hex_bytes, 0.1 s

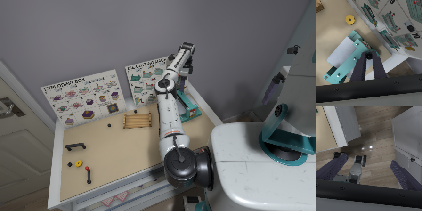R 511 528 499, 0 100 0, 100 0 -2, 128. L 111 664 769, -6 100 0, 22 1 98, 18. Base. Camera 784, -4 73 69, 100 6 0

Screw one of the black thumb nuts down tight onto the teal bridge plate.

8008008008008008000007FF8008007FC812A80FF8800800800
